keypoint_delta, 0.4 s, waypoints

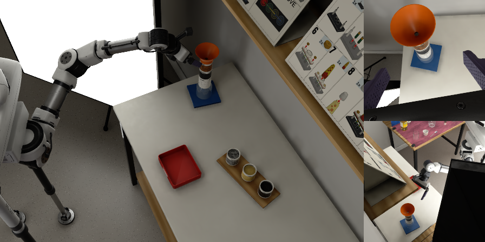R 40 1317 1183, 50 79 37, 62 -2 -79, 110. Base. Camera 1678, 1 83 55, 100 -1 0

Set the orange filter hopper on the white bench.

R543530550522483511509488501
